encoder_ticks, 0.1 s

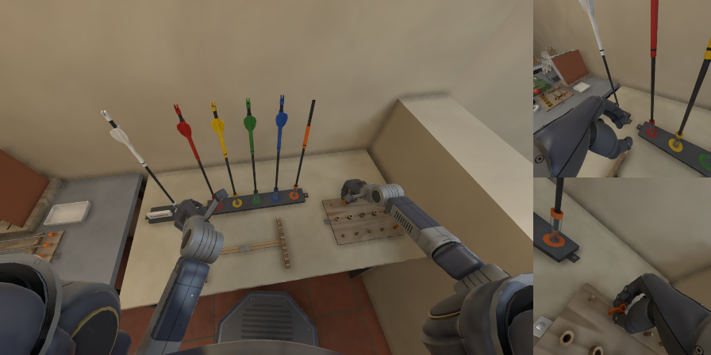R joints 65 48 -97 65 52 -32 0, 545 -318 56, 0 0 -100, 98 19 0, 7, tips 15 32 125, 24 54 126, 7 55 126, -10 40 66, -22 39 59. L joints -1 -20 -19 125 -47 -74 90, 386 213 217, 45 -10 -89, -42 -90 -11, 22, tips 16 -28 125, 24 -66 125, 7 -65 126, -10 -40 66, -21 -39 60. Torso joints 638. Base. Camera 106 2 790, 59 2 -81, 4 -100 0
2783,2596,947,2793,2645,1682,2043,7,15,32,125,24,54,126,7,55,126,-10,40,66,-22,39,59,2036,1816,1837,3465,1517,1206,3068,22,16,-28,125,24,-66,125,7,-65,126,-10,-40,66,-21,-39,60,638,0,0,2048

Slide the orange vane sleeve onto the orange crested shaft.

2783,2596,947,2793,2645,1682,2043,0,16,44,122,23,54,125,6,49,124,-10,40,64,-21,39,57,2036,1816,1837,3465,1517,1206,3068,23,16,-28,125,24,-66,125,6,-66,126,-10,-40,66,-21,-39,59,638,0,0,2048
